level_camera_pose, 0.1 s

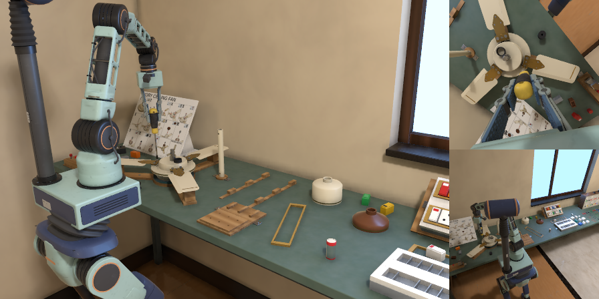R -300 429 1744, 2 100 -1, -95 2 -30, 31. Base. Camera 689, -1 31 95, 100 3 0
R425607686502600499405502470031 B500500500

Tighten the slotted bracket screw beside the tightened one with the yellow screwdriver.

R425607686503600500427502432022
